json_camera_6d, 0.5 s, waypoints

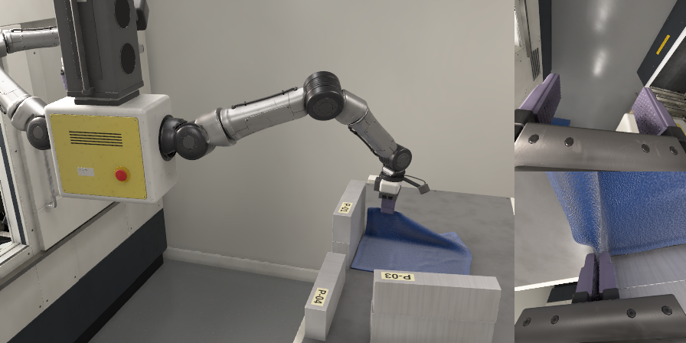R 402 114 1642, -3 92 39, -38 35 -86, 4. L -628 -307 1900, 3 93 37, 97 6 -24, 94. Camera 2082, -3 -93 -37
{"right": {"position": [0.402, 0.114, 1.642], "rotation": [0.924, 0.174, -0.339, -0.380, 0.353, -0.855], "gripper": 0.004}, "left": {"position": [-0.628, -0.307, 1.900], "rotation": [0.245, -0.364, 0.899, 0.969, 0.063, -0.238], "gripper": 0.094}}

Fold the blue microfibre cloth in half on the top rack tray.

{"right": {"position": [0.361, 0.141, 1.565], "rotation": [0.919, 0.241, -0.311, -0.382, 0.354, -0.854], "gripper": 0.000}, "left": {"position": [-0.627, -0.307, 1.900], "rotation": [0.244, -0.364, 0.899, 0.969, 0.063, -0.238], "gripper": 0.094}}
